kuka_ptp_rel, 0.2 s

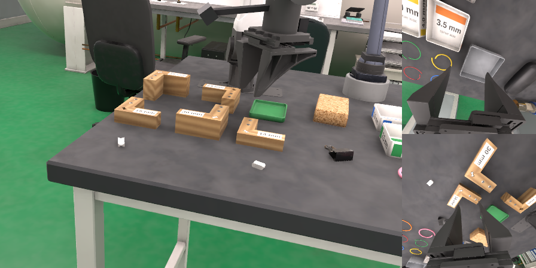R joints 12 0 111 70 90 -117, 348 -278 92, -1 -1 -100, -77 -63 1, 40. L joints 0 23 80 76 89 3, 395 294 109, 2 -1 -100, -5 100 -1, 75. Camera 1014 -281 287, -91 -10 -40, -14 99 8

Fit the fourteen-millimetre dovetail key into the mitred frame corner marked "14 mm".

R: PTP_REL {A1 0.03, A2 -1.72, A3 -0.47, A4 2.58, A5 0.00, A6 0.04}
